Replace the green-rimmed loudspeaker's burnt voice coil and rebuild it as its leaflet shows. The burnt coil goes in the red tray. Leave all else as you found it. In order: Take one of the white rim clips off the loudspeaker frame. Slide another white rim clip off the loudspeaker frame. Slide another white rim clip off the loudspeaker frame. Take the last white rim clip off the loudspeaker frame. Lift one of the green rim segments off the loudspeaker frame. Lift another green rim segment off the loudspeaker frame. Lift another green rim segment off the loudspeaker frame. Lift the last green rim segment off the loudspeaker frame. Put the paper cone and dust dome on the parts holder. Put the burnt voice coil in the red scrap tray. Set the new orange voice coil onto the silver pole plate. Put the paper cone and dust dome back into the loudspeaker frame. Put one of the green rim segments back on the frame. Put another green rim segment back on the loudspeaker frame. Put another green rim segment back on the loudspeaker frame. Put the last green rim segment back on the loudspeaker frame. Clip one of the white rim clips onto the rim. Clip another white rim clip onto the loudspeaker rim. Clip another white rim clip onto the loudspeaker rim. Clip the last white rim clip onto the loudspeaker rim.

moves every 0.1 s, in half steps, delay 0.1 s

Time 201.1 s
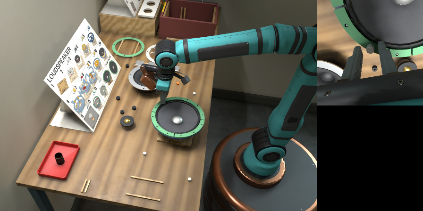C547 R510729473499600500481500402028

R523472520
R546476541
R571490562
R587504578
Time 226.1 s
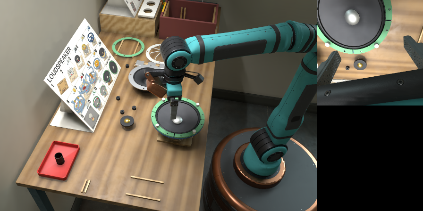C547 R515704441500600500507500400110

hold
hold
hold
hold
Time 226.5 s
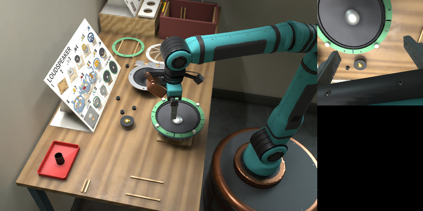C547 R515704441500600500507500400110

hold
hold
hold
hold
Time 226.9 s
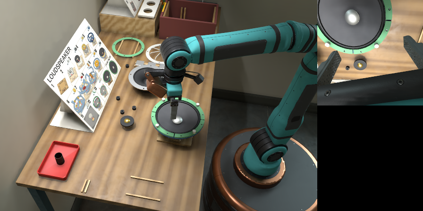C547 R515704441500600500507500400110

done
